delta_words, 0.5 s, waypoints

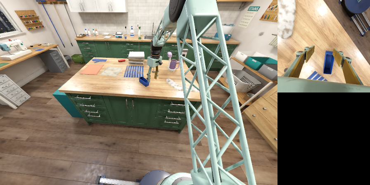R 149 579 840, 0 100 -1, -80 0 -59, 88. Base. Camera 683, 0 68 73, 100 0 0

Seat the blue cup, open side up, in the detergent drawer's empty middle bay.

R left 55 up 1 away 6 tipaway 1 ccw 1
